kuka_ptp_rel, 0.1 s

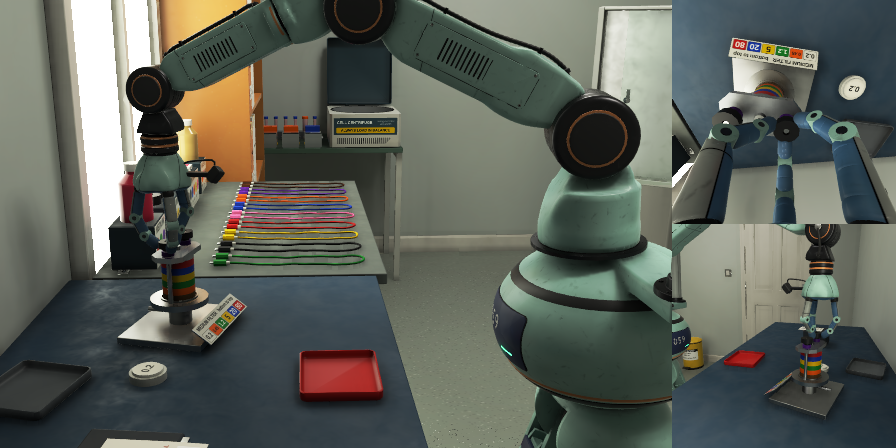R joints 12 52 60 0 63 -65, 638 -146 170, 0 -2 -100, 61 79 -1, 22, tips 0 -18 146, 21 9 147, -14 9 145. Torso joints 319. Base. Camera 416 1029 516, -5 -96 -26, -100 5 0

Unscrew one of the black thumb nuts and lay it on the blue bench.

PTP_REL {A1 0.06, A2 0.09, A3 -0.20, A4 0.05, A5 0.06, A6 -11.88}
GRIP(7.0)
